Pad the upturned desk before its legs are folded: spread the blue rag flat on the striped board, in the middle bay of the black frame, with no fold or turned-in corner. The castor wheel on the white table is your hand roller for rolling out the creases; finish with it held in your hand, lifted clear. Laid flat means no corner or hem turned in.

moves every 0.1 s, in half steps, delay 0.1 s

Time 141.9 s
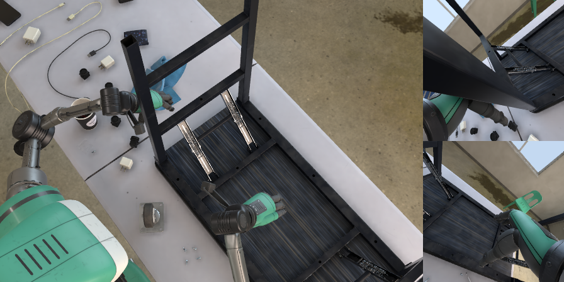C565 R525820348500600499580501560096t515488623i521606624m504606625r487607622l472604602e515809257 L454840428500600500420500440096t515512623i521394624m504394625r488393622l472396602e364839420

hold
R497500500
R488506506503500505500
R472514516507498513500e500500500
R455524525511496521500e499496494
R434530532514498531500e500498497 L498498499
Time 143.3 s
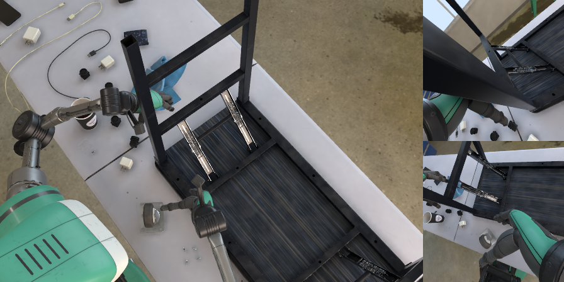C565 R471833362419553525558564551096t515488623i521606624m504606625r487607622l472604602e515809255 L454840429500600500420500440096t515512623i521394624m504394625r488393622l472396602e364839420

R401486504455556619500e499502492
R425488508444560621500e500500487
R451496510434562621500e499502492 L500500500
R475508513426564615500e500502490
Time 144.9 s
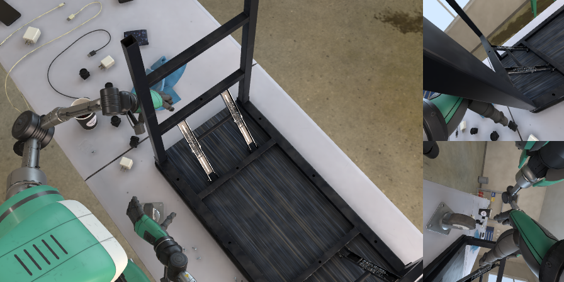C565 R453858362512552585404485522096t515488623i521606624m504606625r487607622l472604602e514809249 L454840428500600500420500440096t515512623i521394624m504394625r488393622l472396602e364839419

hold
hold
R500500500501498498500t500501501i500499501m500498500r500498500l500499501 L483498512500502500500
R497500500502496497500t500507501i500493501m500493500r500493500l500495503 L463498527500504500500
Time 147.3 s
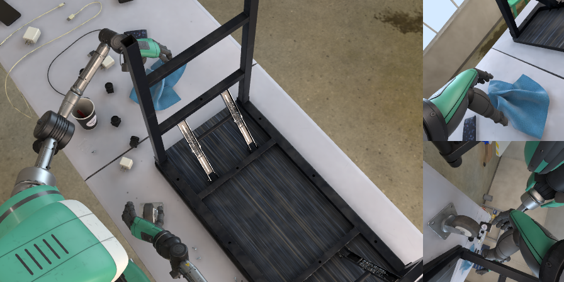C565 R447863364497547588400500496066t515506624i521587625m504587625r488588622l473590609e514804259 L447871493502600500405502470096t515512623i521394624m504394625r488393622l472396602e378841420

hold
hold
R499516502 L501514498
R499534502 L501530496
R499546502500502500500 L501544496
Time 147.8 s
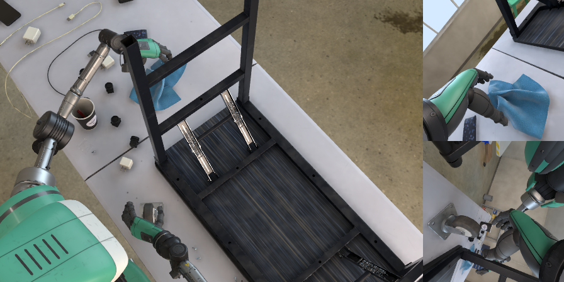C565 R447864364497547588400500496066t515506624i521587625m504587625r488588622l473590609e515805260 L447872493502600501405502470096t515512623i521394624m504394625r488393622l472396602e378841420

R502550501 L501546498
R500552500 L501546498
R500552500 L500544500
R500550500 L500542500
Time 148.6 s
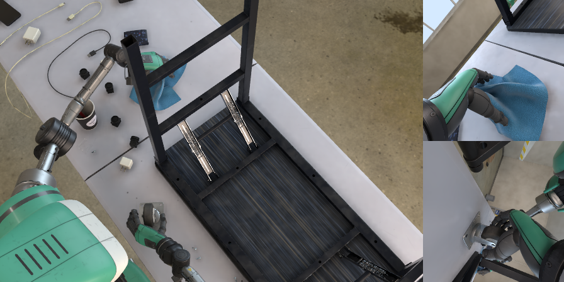C565 R447885364497547588400500497066t515506624i521587625m504587625r488588622l473590609e516824262 L447890492502600500405502470096t515512623i521394624m504394625r488393622l472396602e378848417

L498504499502500501500
hold
hold
hold
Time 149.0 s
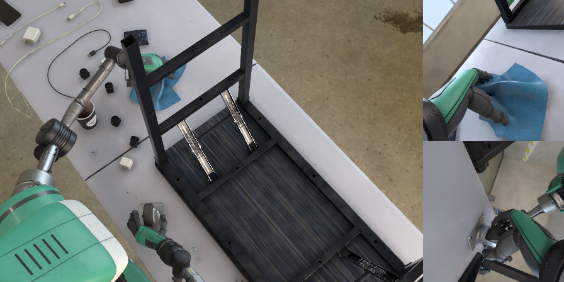C565 R447887364497547588400500497066t515506624i521587625m504587625r488588622l473590609e516826262 L447892492501600501405501470096t515512623i521394624m504394625r488393622l472396602e378848417

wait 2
L500500500
L500502500
L500504500
L500504500
hold
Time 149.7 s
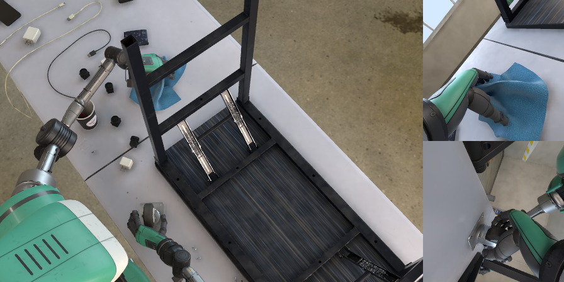C565 R447887364497547588400500497066t515506624i521587625m504587625r488588622l473590609e516825262 L447893492501600501405501470096t515512623i521394624m504394625r488393622l472396602e378848417

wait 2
L501500498
L501502498
L500504500
L498504499
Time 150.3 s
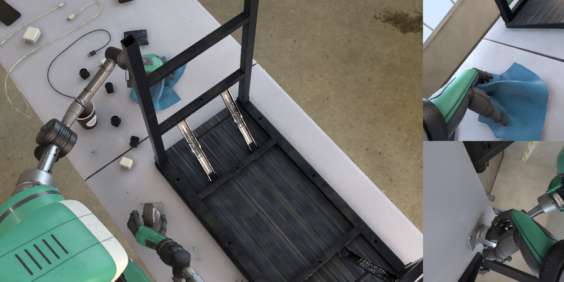C565 R447887364497547588400500497066t515506624i521587625m504587625r488588622l473590609e516825262 L447893492501600501405502470096t515512623i521394624m504394625r488393622l472396602e378849417

L500502500
hold
hold
hold
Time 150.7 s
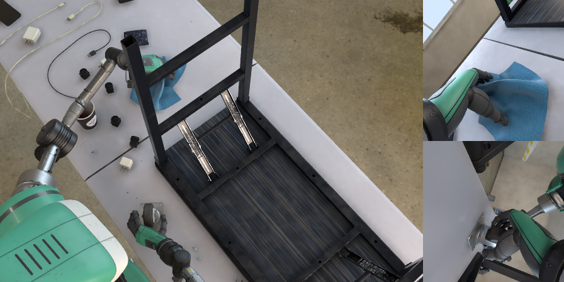C565 R447887364497547588400500497066t515506624i521587625m504587625r488588622l473590609e516825262 L447894492501600501405502470096t515512623i521394624m504394625r488393622l472396602e379849417

L498500499
L498502499
L500504500
L500504500
L500502500
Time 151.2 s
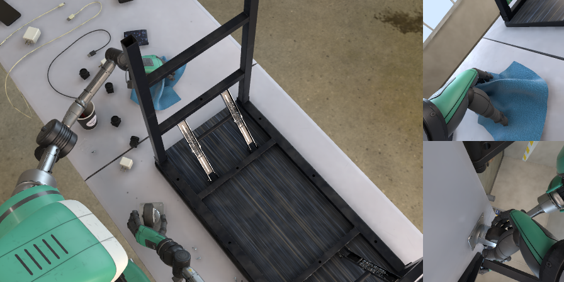C565 R447887364497547588400500497066t515506624i521587625m504587625r488588622l473590609e516825262 L447894492501600501405502470096t515512623i521394624m504394625r488393622l472396602e379849417

hold
L500502500
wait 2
Rt500504500i500495500m500495500r500495500l500496500 Lt500495501i500505501m500505500r500505500l500503502
L500504500
Rt500504500i500495500m500495500r500495500l500496500 Li500505500m500505500r500505500l500503502
Rt500504500i500495500m500495500r500495500l500495500 Lt500491501i500506500m500506500r500505500l500504502
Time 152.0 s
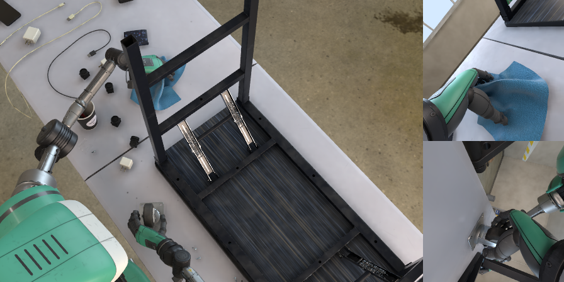C565 R447887364497547588400500497060t515509625i521583625m504584625r488584622l473586609e516826262 L447894492501600501405502470096t515511623i521399625m504397625r488397622l472398604e379849417

Rt500504500i500495500m500495500r500495500l500495500 Lt500491501i500506500r500505500
Rt500504500i500495500m500495500r500495500l500495500 Lt500492501i500506500m500506500r500505500l500503501
Rt500504500i500495500m500495500r500495500l500495500 Lt500492500i500506500m500506500r500505500
Rt500504500i500495500m500495500r500495500l500495500 Lt500493500i500506500m500506500r500505500
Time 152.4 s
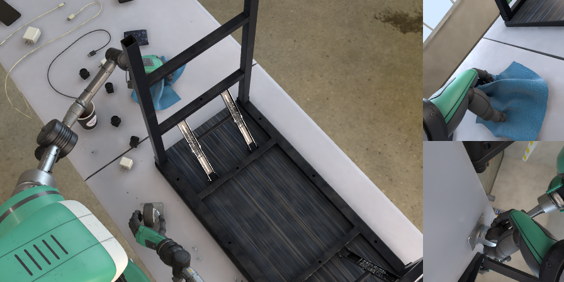C565 R447887364497547588400500497049t515513624i521577625m504578625r488578622l473580609e516826262 L447894492501600501405501470085t515504624i521406625m504403625r488403622l472402606e379849417

Rt500504500i500495500m500495500r500495500l500495500 Lt501492500i500506500m500506500r500505500l500504502
Rt500505500i500495500m500495500r500495500l500495500 Lt501492500i500506500m500505500r500505500l501509504
Rt500505500i500495500m500495500r500495500l500495500 Lt501492500i500506500m500505500r500505500l501514503
Rt500505500i500501500m500500499r500495500l500495500 Lt500492500i500506500m500505500r500505500l500509501
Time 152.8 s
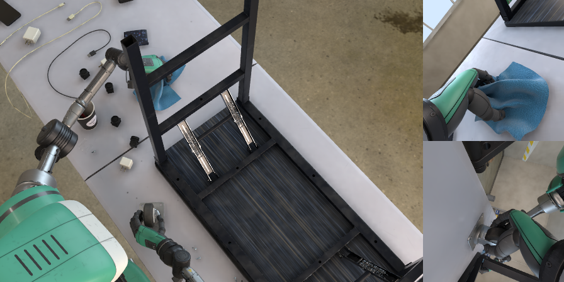C565 R447887364497547588400500497038t515518625i521571625m504572626r488572622l473574609e516826262 L447894492501600501405501470070t515497624i521413625m504410625r488410622l472407608e379849417

R500500500t500509498i500496499m500498499r500495500l500495500 Lt500492501i500506501m500505501r500505500l500504500
Rt502528492i500486496m500492497r500496499 Lt500493501i500506501m500505501r500505500l500504500
Rt504543482i499476492m500487496r500492498 Lt500494501i500505500m500505500r500505500l500505500
Rt505546479i499474491m500486495r501491497 Li500506499m500505499r500505500
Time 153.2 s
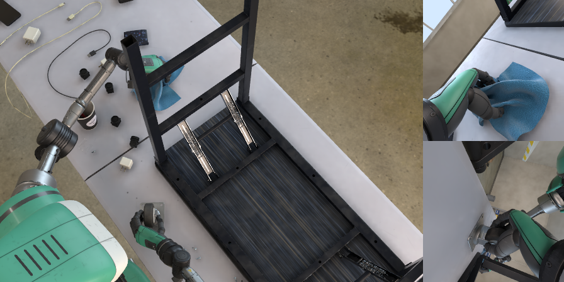C565 R447887364498547588400500497034t515521624i521570625m504570625r487570622l473568609e516826262 L447894492501600501405501470057t514491624i521420626m504417626r488416621l473418609e379849417

Rt505546478i499472490m501484494l500499500 Lt501495500i500506500m500505500r500505500l500504500
Rt505545479m501484495l500498500 Li500505500m500505500r500505500l500505500
Li500505500m500505500r500505500l500505500
Lt500495500i500506500m500505500r500505500l500505500
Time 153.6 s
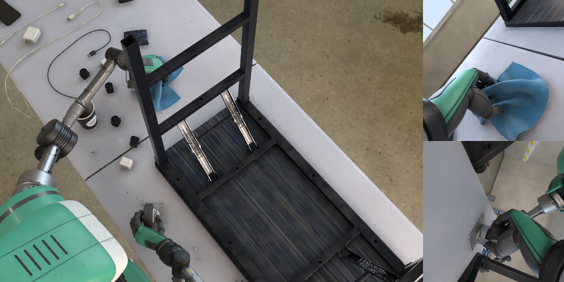C565 R447887364498547588400501497032t516523624i521570625m504570625r488570622l473566609e516825262 L447894492501600501405501470048t515488624i521427626m504423625r488423622l473424609e379849417

Lt500495500i500505500m500505500r500505500l500505500
Lt500494500i500505500m500505500r500505500l500505500
Lt501494500i500506500m500505500r500505500l500505500
Lt501494500i500505500m500505500r500505500l500505500
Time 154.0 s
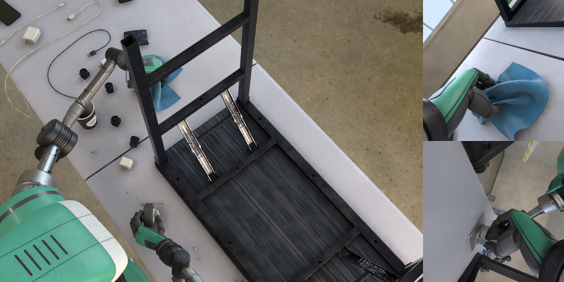C565 R447887364498547588400501497032t516523624i520570625m504570625r488570622l472566609e516825262 L447894492501600501405501470038t514485624i521433625m504430625r488429622l473431609e379849417

Lt501494500i500506500m500505500r500505500l500505500
Lt500494500i500506500m500505500r500505500l500505500
Lt500494500i500506500m500505500r500505500l500505500
Lt500494500i500506500m500505500r500505500l500505500
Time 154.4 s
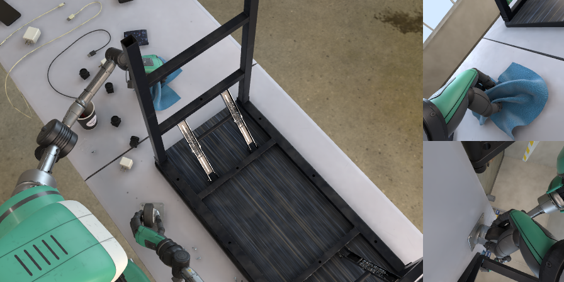C565 R447887364498547588400501497032t516523624i520570625m504570625r488570622l472566609e516825262 L447894492501600501405502470026t515479625i521440626m504436625r488436622l472437609e379849417

Lt500493500i500506500m500505500r500505500l500505500
Lt500493500i500506500m500505500r500505500l500505500
Lt500493500i500507499m500505500r500505500l500506500
Lt500493500i500507498m500505500r500505500l500506500
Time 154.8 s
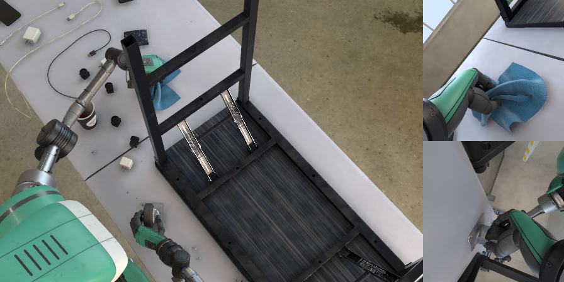C565 R447887364498547588400501497032t516523624i520570625m504570625r488570622l472566609e516825262 L447894492502600501405502470013t515472625i521447626m504442625r488442622l472443609e379849417

Lt500493500m500505500r500505500l501506500
Rt504546478 Lt501492500m500505500r500505500
L500508500t501497499m500506499r500505500
Lt501487496i500505498m500503498r500505500
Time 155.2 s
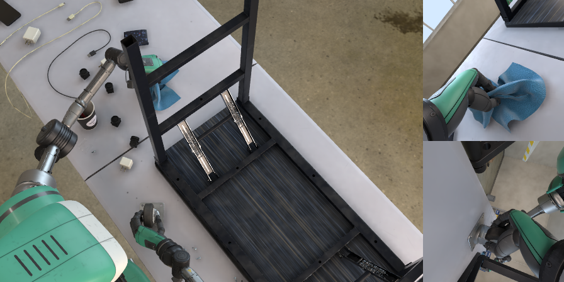C565 R447887364498547588400501497032t516523624i520570625m504570625r488570622l473566609e516825262 L447894492501600501405502470003t514468626i521451625m504448626r488448622l473450610e379849417

Lt504468487i498515493m500507495
Lt507453475i497524487m501511493
Lt508449470i496527485m501513493
hold
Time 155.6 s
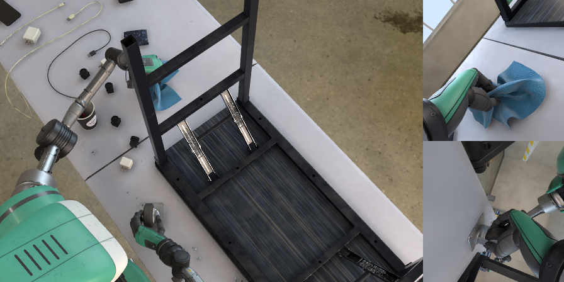C565 R447887364498547588400501497032t516523624i520570625m504570625r488570622l472566609e516825262 L447894492501600501405502470001t515466625i522451625m503450625r487452622l473451609e379849417

Lt508451469i496529484m502514492
hold
R502496501 L500498500
R502488501 L500482500t508451469
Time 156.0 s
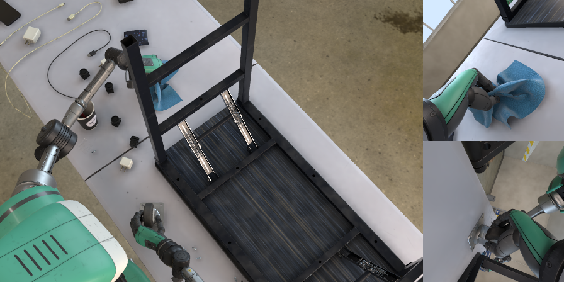C565 R447887364498547588400501497032t516523624i520570625m504570625r488570622l472566609e516825262 L447894492501600501405502470000t515465625i521450626m503450625r487452623l473451609e379849417

R500476500 L500458500
R498464499500498500500 L498432499
R502456497t501546478 L491416488
R510452497 L484410478
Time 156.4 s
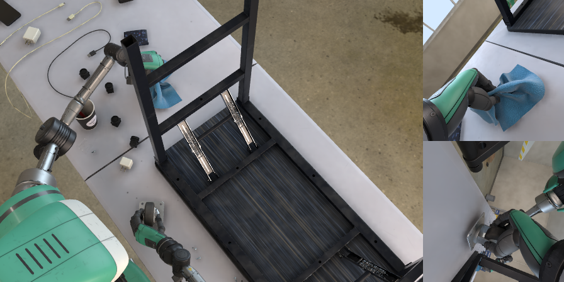C565 R447882364497547588400500497032t518523624i520570625m504569625r488568622l473565609e516821262 L447886492501600501405502470000t515465625i521450626m503450625r487452623l473451609e378847418

R521452496 L479410466
R534456496 L474406459498500499500
R542456495 L472406455
R545456495t500546478 L470406454
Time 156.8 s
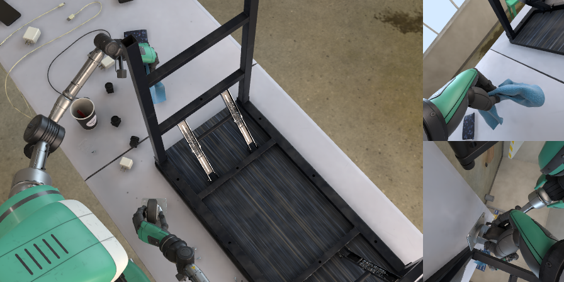C565 R452873364497547588400500496032t518523624i520570625m504569625r488568622l473565609e516811258 L443866486501600501405502470000t515465625i521450626m503450625r487452623l473451609e369844419

R539462495 L474420459
R531472496 L479438468
R518482499 L488464483
L495484493
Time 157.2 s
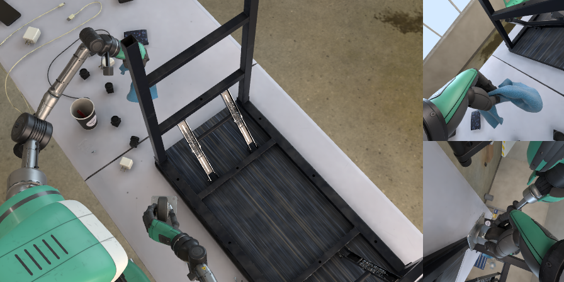C565 R460865362497547588400500496032t517523624i520570625m504569625r488568622l473565609e514803253 L438849477502600502405502470000t515465625i521450626m503450625r487452623l473451609e362840419

Rt499546478
hold
hold
hold
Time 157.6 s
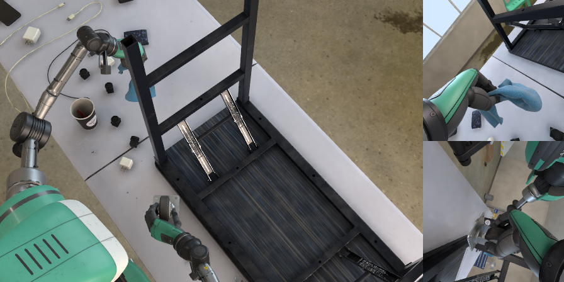C565 R461864363497547588400500497032t516523624i520570625m504569625r488569622l473565609e514802252 L437847477501600501405502470000t515465625i521450626m503450625r487452623l473451609e361839419

hold
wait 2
R505496504498506506500 L493494487500504497500
R508492509496512512500 L487490472501506496500
R513486515495518519500 L478488463501508493500e447496487
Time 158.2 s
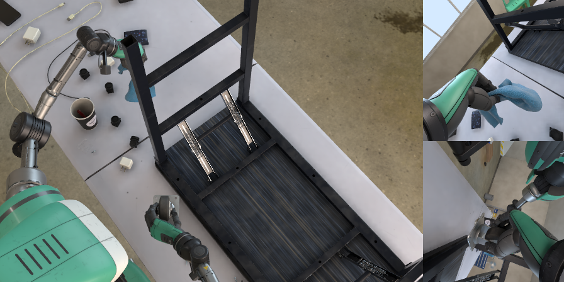C565 R461864363498548588400499498032t516523624i520570625m504569625r488569622l473565609e514802252 L437847476502600501404502471000t515465625i521450626m503450625r487452623l473451609e360839419

R517482521493522525500 L475486455502508491500e440494483
R521482522492524529500 L472482445501510488500e439500478
R522482520492524529500 L471480439501514488500e450516473
R524482518493524528500 L468480437501514488500e470536474
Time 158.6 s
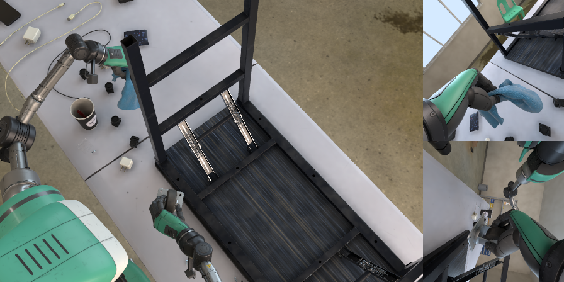C565 R465861367502552585403482514032t516523624i520570625m504569625r488569622l473565609e514806252 L432844466509600502403509477000t515465625i521450626m503450625r487452623l473451609e348839415

R524482518493524528500 L467480436500514487500e481548472
R525484517492524529500 L468482437499514489500e491552473
R529484515492524529500 L471480437500516490500
R531484512495524529500 L472480435500516490500
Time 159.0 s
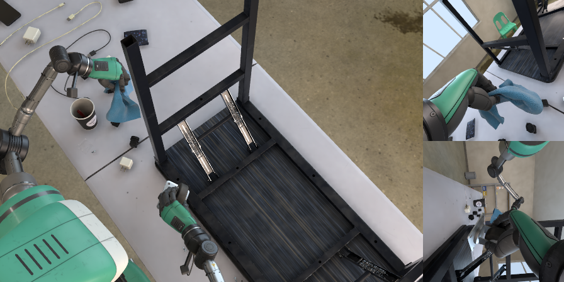C565 R471858371505558581413463532032t516523624i520570625m504569625r488569622l473565609e515811250 L425840453518598502403518487000t515465625i521450626m503450625r487452623l473451609e343848409

R534486509495522529500t499546478i500473490 L475482432499518492500
R538486504495522529500 L483484431498520493500
R540486501495522529500 L491486430499522494500
R542486498497522530500i498475491l500498500 L497488429500524497500
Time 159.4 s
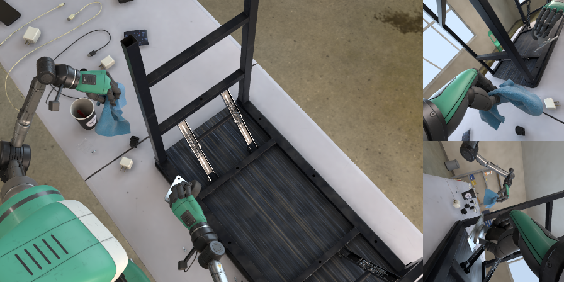C565 R478856373505563577430447548032t514522624i522569625m504569625r488569622l473565609e515816247 L421836439525597500403525499000t515465625i521450626m503450625r487452623l473451609e344856404

R546486496497524530500 L500486432498524499500
R546488496497524530500 L505486432498526499500
R545488495497522530500 L507488432498526499500
R546490496497522530500 L512490433498526499500
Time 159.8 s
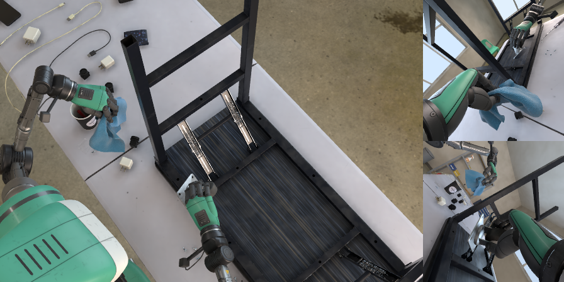C565 R488853373503567574453435560032t514522624i521569625m504569625r488570622l472565609e513822242 L421833424527596496405527516000t515464625i521449626m503450625r487452623l473451609e345859403

R545490497498522532500t503547479l501500500 L513490434498524499500
R545492497498522532500 L518492435500522500500
R545490495499522530500 L523494434500520500500
R545490495499522530500t503547478l500498499 L529494437499518502500
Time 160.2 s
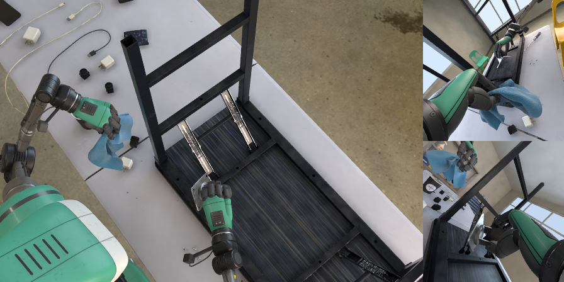C565 R497852372499569573480429567032t514522624i521569625m504569625r488570622l473566610e512828238 L424831409526596491409527533000t515464625i521449626m503450625r487452622l473451609e347858405

R548494494499522530500 L538496438499516502500
R549494493501522531500 L556502438500512500500
R547494491501522531500 L575506434500506500500
R549494490502522530500 L586508435502502501500
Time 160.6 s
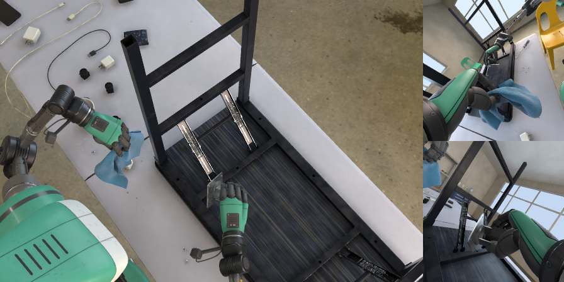C565 R508851371495568573508428569032t514522624i520569625m504569625r488569622l473565609e509835235 L432831396523597488414526543000t516464625i521449626m503450625r487452622l473451609e348853409

R550496488502522530500 L590512441502500501500
R548498487502522530500 L588514447500498500500
R547498486505522529500 L588514449500496500500
R548498484505522529500 L592516447500494500500
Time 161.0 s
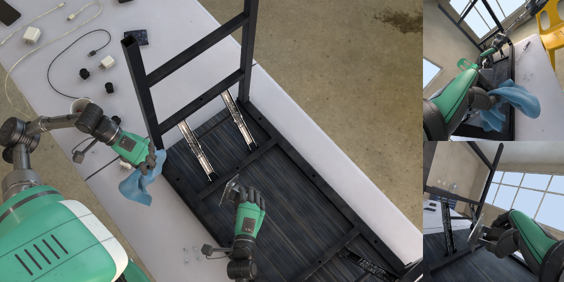C565 R518851369491566575535432564032t514522624i520569625m504569625r488569622l473565609e507841233 L451834383521597489414523545000t516464625i521449626m503450625r487452622l473451609e355841417

R551498484504522531500 L596520446500494500500
R550498481505524529500t504547478l499498500 L595522447501492498500
R550500478505524529500 L595524450503490500500
R550502475505524529500 L595524450503488500500
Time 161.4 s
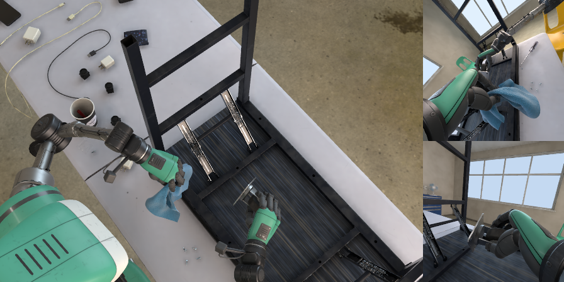C565 R529851365490561579560441554032t514522624i520569625m504569625r488569622l472565609e504847232 L470838372520598490412522541000t516464625i521449626m503450625r487452622l473451609e378844419

R550502475508524529500t505547478l499500500 L597526451501488498500
R548502474508524529500 L597526454501488498500
R549502473509524527500 L596526458500490500500
R550502468509524527500 L599528468502490501500
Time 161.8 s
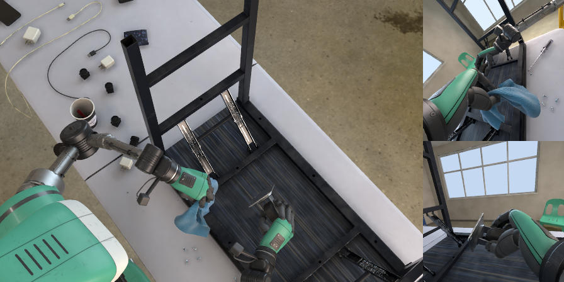C565 R540852360491555583580454539032t514522624i520569625m504569625r488569622l471565609e501851230 L491844361519598492408521534000t515464625i521449626m503450625r487452622l473451609e400846414

R551504467509524527500 L603530482503492502500
R550504465510526526500 L604530500503494502500
R550506463510526526500l501500500 L603532515502496504500
R549504460510526526500 L601530526503498505500
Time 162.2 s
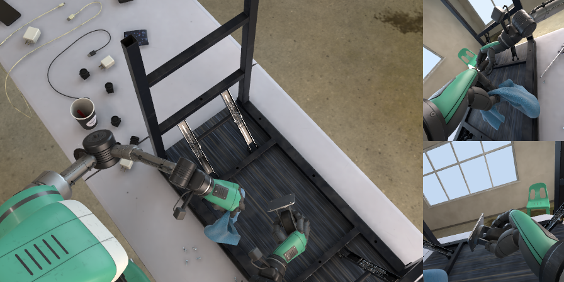C565 R551852353496547588593470520032t514522624i520569625m504569625r488569622l471565609e498856229 L512850357517598494406518530000t515464625i521449626m503450625r487452622l473451609e416845405

R550502455510526526500 L601530533503500505500
R550504453512526524500m501486495l501498500 L601530536503500505500
R550506453513526523500e489510494 L597530535503500505500
R541504461510522520500 L580524527503500505500
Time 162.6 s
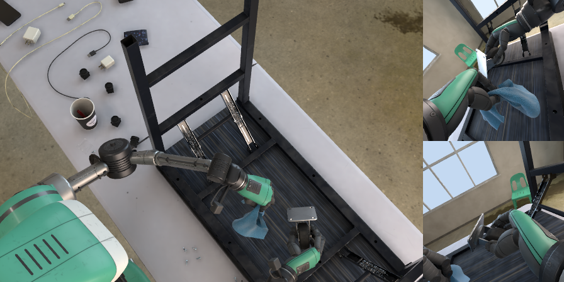C565 R563854344505540591599488499032t514522624i520569625m504569625r488569622l472565609e495859228 L533857363511599495405512530000t515464625i521449626m503450625r487452622l473451609e429840395

R529500472506516515500 L560518521503500502500e541458454
R514498485504508508500 L533508513e521470476
hold
Rt505547478l499500500
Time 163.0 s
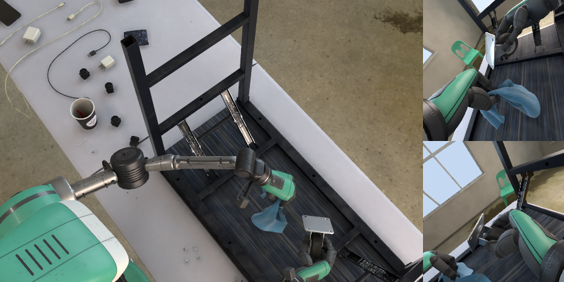C565 R570855338512536593599500487032t514522624i520569625m504569625r488569622l472565609e494860228 L547862368508600497405508531000t515464625i521449626m503450625r487452622l473451609e438832386

hold
hold
hold
R498496499
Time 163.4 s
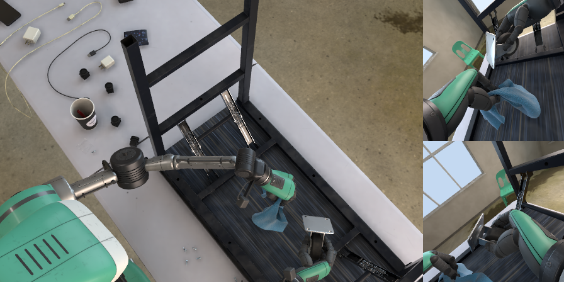C565 R570855338512536593599500487032t514522624i520569625m504569625r488569622l472565609e494860228 L547862368508600497405509530000t515464625i521449626m503450625r487452622l473451609e438832386

R498494499
hold
hold
hold
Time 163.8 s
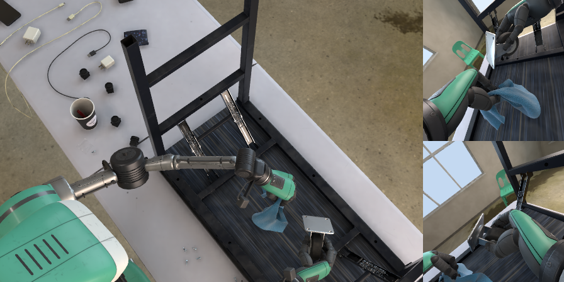C565 R570854338512536593599500487032t514522624i520569625m504569625r488569622l472565609e494860228 L547862368508600497405509530000t515464625i521449626m503450625r487452622l473451609e438832386

L498496499
hold
hold
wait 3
L499514502
